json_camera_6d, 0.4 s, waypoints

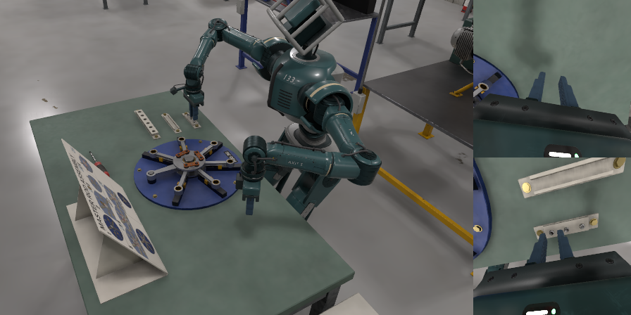R -191 -186 1741, -5 80 60, -50 -54 67, 22. L 39 146 1162, -4 80 60, -8 60 -80, 28. Base. Camera 955, 4 -80 -60
{"right": {"position": [-0.191, -0.186, 1.741], "rotation": [-0.862, 0.271, -0.428, -0.504, -0.543, 0.672], "gripper": 0.022}, "left": {"position": [0.039, 0.146, 1.162], "rotation": [0.996, 0.082, -0.038, -0.079, 0.600, -0.796], "gripper": 0.028}, "base": [0.000, 0.000, 0.000]}

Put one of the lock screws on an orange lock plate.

{"right": {"position": [-0.191, -0.171, 1.751], "rotation": [-0.862, 0.272, -0.427, -0.504, -0.543, 0.672], "gripper": 0.022}, "left": {"position": [0.039, 0.146, 1.162], "rotation": [0.996, 0.083, -0.036, -0.079, 0.600, -0.796], "gripper": 0.028}, "base": [0.000, 0.000, 0.000]}
